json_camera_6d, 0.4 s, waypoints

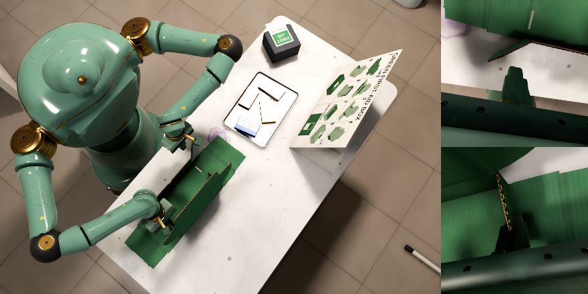R -181 282 1313, 28 50 82, -64 73 -23, 2. L -139 -2 1334, 8 37 93, -65 73 -23, 0. Base. Camera 2093, -1 -30 -95
{"right": {"position": [-0.181, 0.282, 1.313], "rotation": [0.715, 0.463, -0.524, -0.641, 0.733, -0.228], "gripper": 0.002}, "left": {"position": [-0.139, -0.002, 1.334], "rotation": [0.758, 0.579, -0.299, -0.646, 0.727, -0.231], "gripper": 0.000}, "base": [0.000, 0.000, 0.000]}

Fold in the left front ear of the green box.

{"right": {"position": [-0.181, 0.286, 1.323], "rotation": [0.727, 0.457, -0.513, -0.630, 0.740, -0.234], "gripper": 0.000}, "left": {"position": [-0.137, 0.015, 1.388], "rotation": [0.756, 0.584, -0.296, -0.649, 0.725, -0.228], "gripper": 0.000}, "base": [0.000, 0.000, 0.000]}
